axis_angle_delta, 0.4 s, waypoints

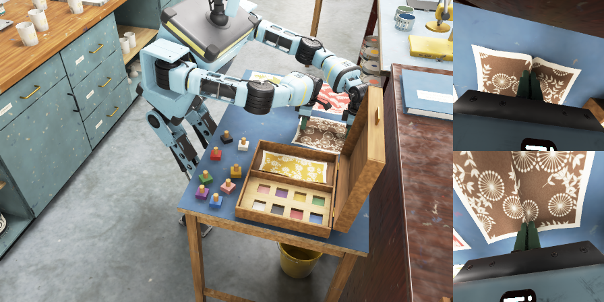R 482 93 19, 0 0 -100, 22 -98 0, 2. L 668 130 20, 0 0 -100, 22 -98 0, 2. Base. Camera 834 -1132 996, -38 63 -67, 86 52 0

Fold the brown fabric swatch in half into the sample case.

right position: 0.0 0.0 3.6; gripper: 0.4
left position: 0.0 0.0 3.5; gripper: 0.4
base: 0.0 0.0 0.0
